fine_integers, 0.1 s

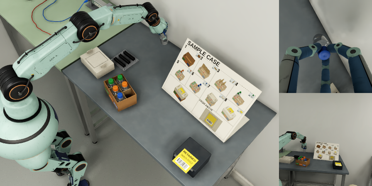R 796 4 102, 50 9 -86, 57 -79 24, 19, tips 0 -18 146, 11 6 144, -18 11 147. Base. Camera -41 -926 1217, 35 48 -80, 80 -60 -1
79602,372,10249,27831,9939,7889,1899,0,-1843,14637,1149,600,14432,-1809,1086,14655,0,0,0

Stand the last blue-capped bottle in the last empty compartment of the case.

76457,-1384,12325,27949,9780,7534,399,0,-139,13785,-64,-9,13771,303,-599,13305,-20,1,0
